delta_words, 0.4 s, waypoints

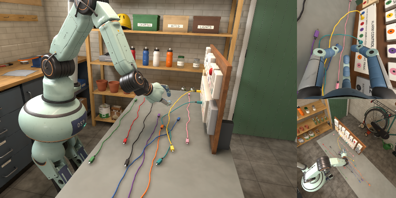R 99 346 894, 62 50 60, 78 -49 -39, 25, tips 0 -21 146, 18 11 147, -18 10 147. Base. Camera 477, 1 36 93, 100 -3 0

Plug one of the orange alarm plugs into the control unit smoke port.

R left 42 down 50 near 91 tipnear 4 ccw 20 tipleft 7 open 1t500499500i500500500m500500500
